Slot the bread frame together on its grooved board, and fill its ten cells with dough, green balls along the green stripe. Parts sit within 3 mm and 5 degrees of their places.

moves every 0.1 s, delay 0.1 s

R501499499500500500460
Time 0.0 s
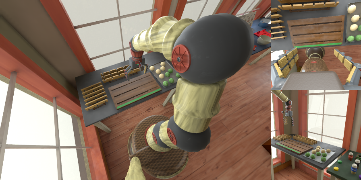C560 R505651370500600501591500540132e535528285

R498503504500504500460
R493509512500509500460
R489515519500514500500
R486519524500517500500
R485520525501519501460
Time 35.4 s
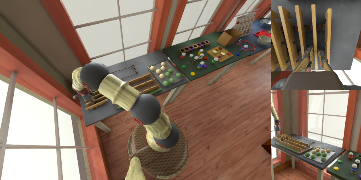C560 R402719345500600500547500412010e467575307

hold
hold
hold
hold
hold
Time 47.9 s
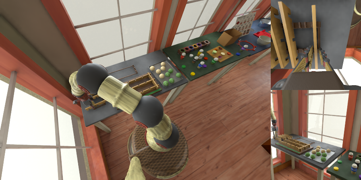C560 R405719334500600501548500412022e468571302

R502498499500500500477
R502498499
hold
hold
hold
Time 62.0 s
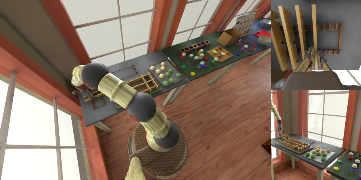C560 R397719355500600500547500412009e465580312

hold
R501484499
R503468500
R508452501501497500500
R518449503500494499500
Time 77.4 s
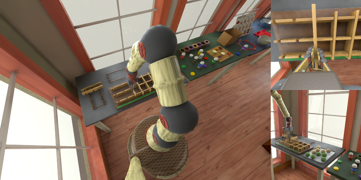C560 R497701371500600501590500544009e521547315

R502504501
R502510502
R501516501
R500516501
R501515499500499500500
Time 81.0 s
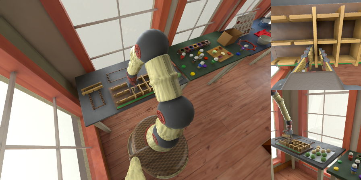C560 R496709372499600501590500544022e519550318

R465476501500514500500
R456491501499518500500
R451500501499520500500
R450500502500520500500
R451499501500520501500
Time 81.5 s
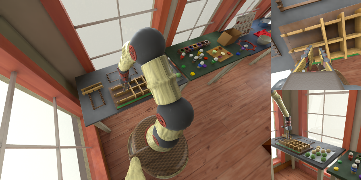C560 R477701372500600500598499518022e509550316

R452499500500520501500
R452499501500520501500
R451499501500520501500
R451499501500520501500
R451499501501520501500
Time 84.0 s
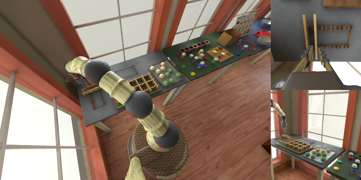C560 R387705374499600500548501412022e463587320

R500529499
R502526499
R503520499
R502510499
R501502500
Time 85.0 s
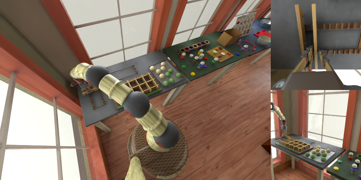C560 R387719373500600500548500412022e461594321

hold
hold
R502498500
hold
hold
hold
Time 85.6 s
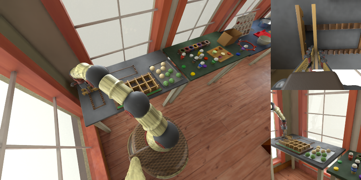C560 R387719374500600500548500412010e461594321

hold
hold
hold
hold
hold
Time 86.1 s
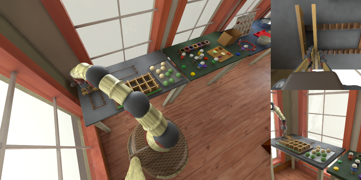C560 R387719374500600500548500412009e461594321

hold
R501484499
R502469499
R507452499501497500500
R516450497500494500500
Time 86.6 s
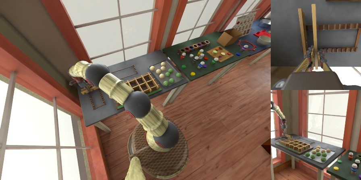C560 R388710373500600501549501413009e464587320

R527460496500488500500
R538477495500483499500
R544492493500480499500
R543497493499480499500
R543499494499480499500
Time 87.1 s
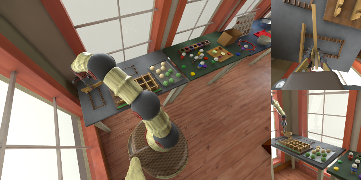C560 R405699371499600501571501430009e475571317

R543499494500480499500
R544499493500480500500
R544498493500480500500
R543499493500480499500
R543499494500480499500
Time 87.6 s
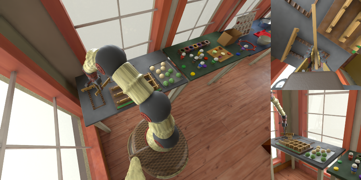C560 R425700369499600501591501458009e486561315

R543499494500480499500
R544499494500480499500
R543499493500480499500
R543499493500480499500
R543499493500480500500
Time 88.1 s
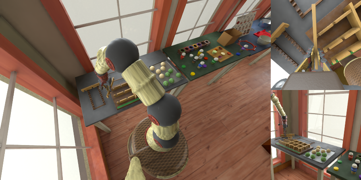C560 R446700366499600501600501492009e496554313

R543499494500480500500
R544500494500481499500
R543499494500480499500
R543500493500480499500
R542499493500481500500
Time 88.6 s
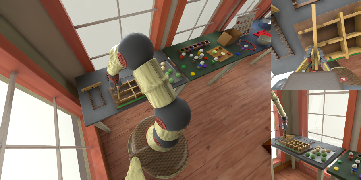C560 R467701363499600501596501526009e507549311

R536499494500483499500
R529499496500487499500
R516499498500492499500
hold
R501498499
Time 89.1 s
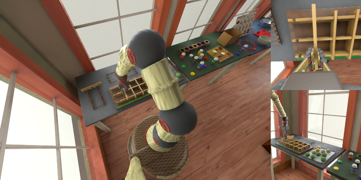C560 R478702362500600500590500544009e512547310

hold
hold
R502504501
R502511503
R501516502
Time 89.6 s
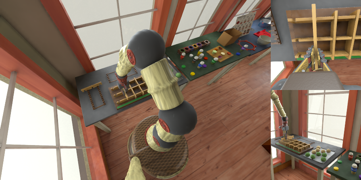C560 R478704363500600500590500544009e511549312

R500516501
R501515499
R502513499501500501500
R502512499
R501512499
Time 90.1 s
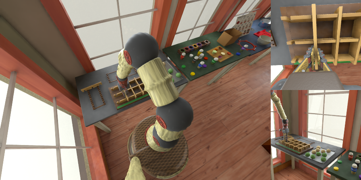C560 R479712363499600501590500544009e509553316

R501510499
R501507500
R501503500
hold
hold
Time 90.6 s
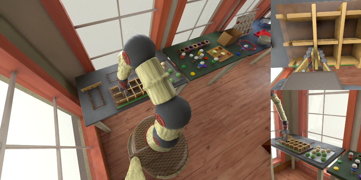C560 R478715363500600501590500544009e507556318

R501499499500500500513
hold
hold
hold
hold
hold
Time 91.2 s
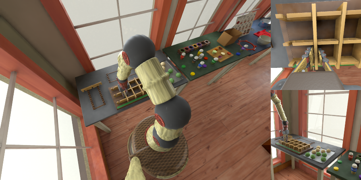C560 R478716363500600501590500544023e507556318

hold
hold
R502485500
R500471500
R492460502501504500500
R482462503500509500500
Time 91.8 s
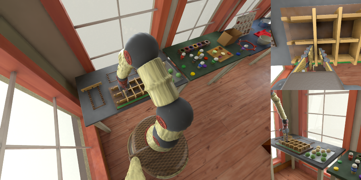C560 R477707363500600501590500543022e510551313

R469475507500514500500
R461490509499517500500
R458500510499519500500
R457500511500520501500
R457499510500520501500
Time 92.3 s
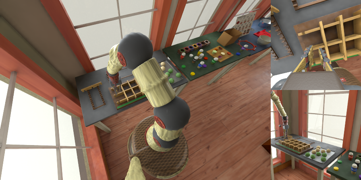C560 R459701367500600501599500515022e502552313

R458498508500520501500
R458498509500520501500
R458499509501520501500
R458500510501520501500
R457499510500520501500
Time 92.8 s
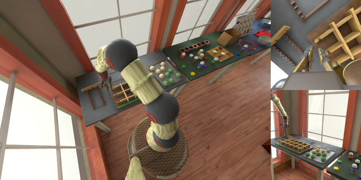C560 R437701372500600501598500480022e491559317

R458499510500520501500
R457499510500519501500
R458500509501519501500
R457499509501520501500
R458499509500520501500
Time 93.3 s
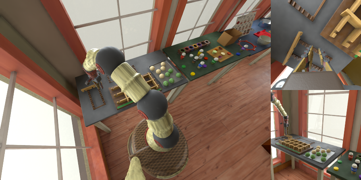C560 R415702376500600501586500448022e479570320

R457499509500520501500
R458499510500519501500
R458499509501519501500
R458499509501520501500
R459499509501519501500
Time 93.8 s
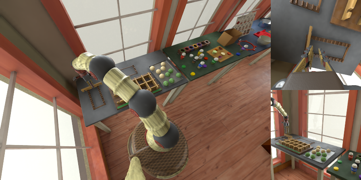C560 R394702381500600501563500422022e467583323

R465499508500516501500
R474499506500512501500
R487498503500507501500
R496497500501503501500
hold
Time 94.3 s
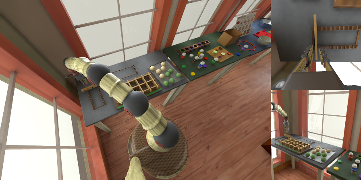C560 R382702383500600501548500412022e462594324

hold
hold
R501510500
R501522499
R502531498
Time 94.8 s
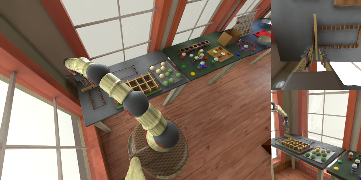C560 R382706384500600501548501412022e460596325

R502529498
R502525499
R503520499
R502511499
Re494511504
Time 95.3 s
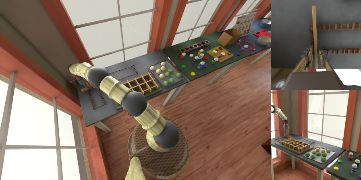C560 R382719383500600501548501412022e459603326

hold
R502498499500500500477
R502498499
hold
hold
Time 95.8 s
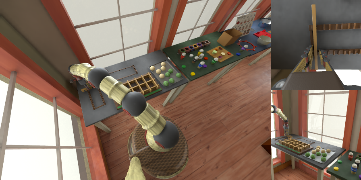C560 R382719383500600501548501412022e459603326

hold
hold
hold
hold
hold
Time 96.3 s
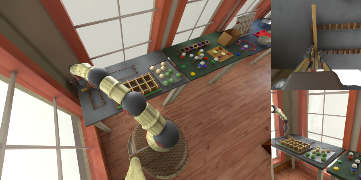C560 R382719383500600501548501412010e459603326

hold
hold
hold
hold
hold
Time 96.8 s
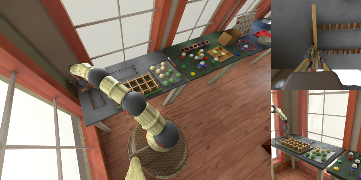C560 R382719383500600501548501412009e459603326

hold
hold
R502497499
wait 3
R501484499
R502469499
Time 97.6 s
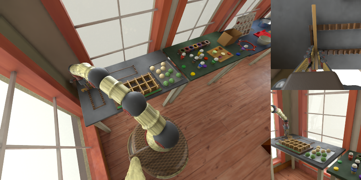C560 R382719383500600501548501412009e459602326

R506452498500497500500
R514450495500494500500
R524459491500488500500
R533476487499483500500
R537491485499480499500
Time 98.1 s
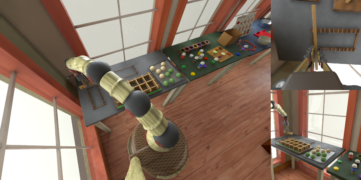C560 R388699381499600501558502418009e467583322

R537497486499480499500
R537499485500480499500
R537499485500480499500
R537498485500480499500
R537498485500481499500
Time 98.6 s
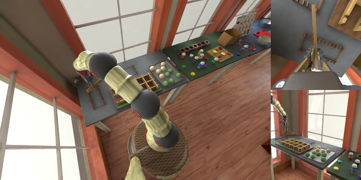C560 R406699374499600501582501443009e476570318

R538499485500481500500
R537499485500480500500
R537499486499480499500
R537499486499480499500
R537499486500480499500
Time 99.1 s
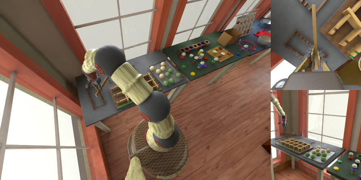C560 R424700367499600501597501474009e485561314

R537499485500480500500
R537499484500480500500
R538499485500481499500
R537499486500481499500
R536499486500480499500
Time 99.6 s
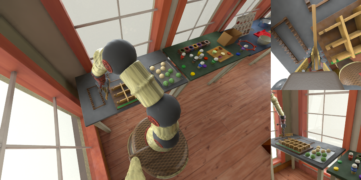C560 R442700361499600501600501508009e495553310

R537499485500480500500
R537499485500481500500
R532499487500483500500
R526499490500486499500
R515499494500492499500
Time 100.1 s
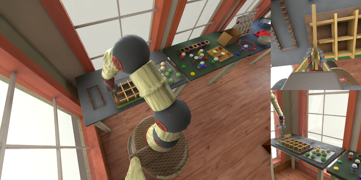C560 R458701354499600501592501540009e503548307

hold
hold
hold
R502498499500500500500
R502498499
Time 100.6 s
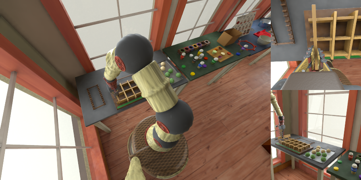C560 R460701353500600501590500544009e504548306

hold
R501499500
hold
hold
hold
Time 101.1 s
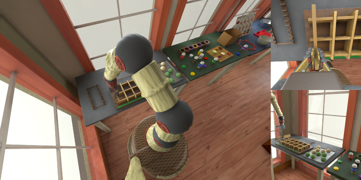C560 R460701353500600501590500544009e504548306

R501504500
R501510501500499501500
R501516501
R501516501
R502515500
R501513500
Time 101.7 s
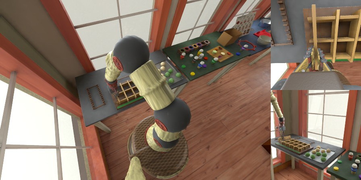C560 R460708354499600500589500545009e501552310

R501512499
R501512499
R502511500
R502507500
R502503499
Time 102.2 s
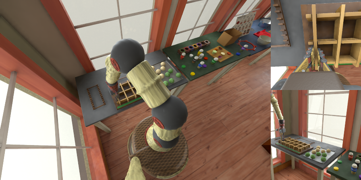C560 R460714354499600501590500545009e498556313

hold
hold
hold
R501498500500500500513
hold
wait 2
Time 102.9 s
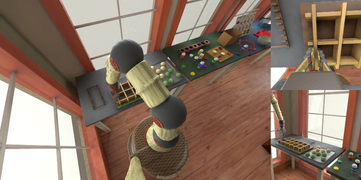C560 R460715354499600501590500544009e498556313

hold
hold
R501498499
hold
hold
hold
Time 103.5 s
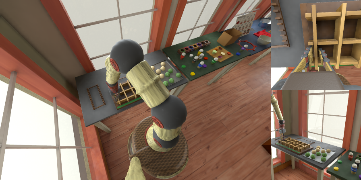C560 R460715354499600501590500544022e498556313

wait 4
R501498500
hold
hold
hold
R501489499
R501478499
R501466500
R502462499
R501465500
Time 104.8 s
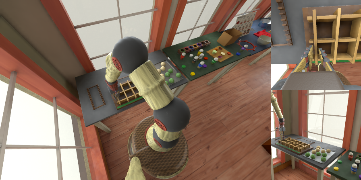C560 R460704354499600501590500544022e503550308

R501475500
R501488500
hold
R501499499
hold
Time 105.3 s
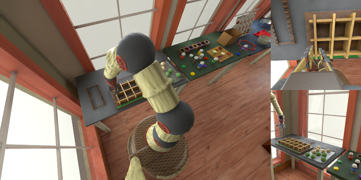C560 R460698354499600501590500544022e505547305

hold
hold
hold
R501498500 B506496500
B515490500
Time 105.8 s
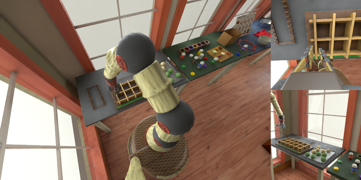C560 R460698354499600501590500544022e505547306

B525484500
B530481500
B530481500
B525484500
B515490500
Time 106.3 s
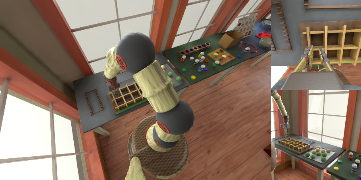C560 R460698353499600500590501544022e505547304

R501497495
hold
hold
hold
hold
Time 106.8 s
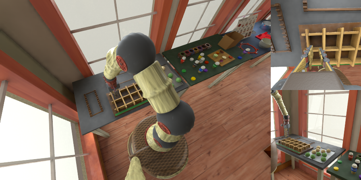C560 R460698354499600501590500545022e505547306

hold
hold
hold
hold
hold
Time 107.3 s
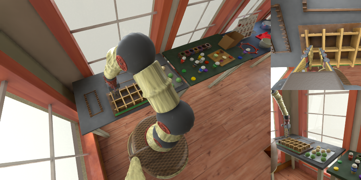C560 R460698354499600501590500544022e505547305

R512499510500500500540
R524500520500500500540
R536501531500500500540
R542502537500500500540
R546502541500500500540
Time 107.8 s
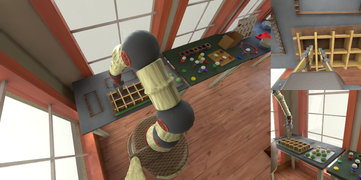C560 R472699365499600500590501545025e510548311

R546502541500500500540
R545501541501500500537
R545502540
R546502541
R546502541
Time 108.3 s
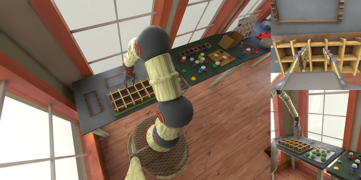C560 R494701386499600500590501544066e519551323

R546501542
R545501542
R546502541
R545502541
R545502541
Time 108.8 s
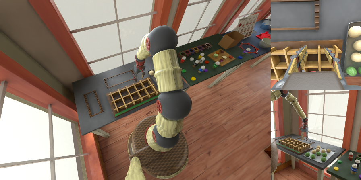C560 R516702406499600500590501544068e530558334

R545502541
R545502541
R545502541
R544501540
R542502538
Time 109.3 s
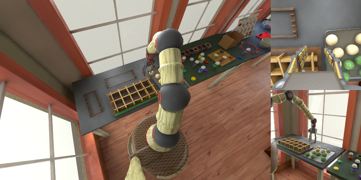C560 R538704427499600500590501544068e540568346

R534501531
R524500522
R511498511
R503497503
hold
